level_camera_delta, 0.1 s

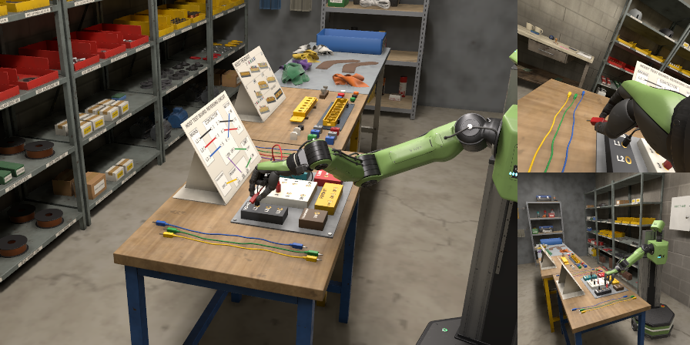R 3 751 1578, -40 91 -4, -81 -34 47, 2, tips 18 35 124, 16 58 125, 7 45 63, -10 43 56. Base. Camera 1676, 0 40 92, 100 -1 0

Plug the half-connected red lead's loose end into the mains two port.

R502500501513492494498t500510497i501490496m500500500r500500500 B500500500
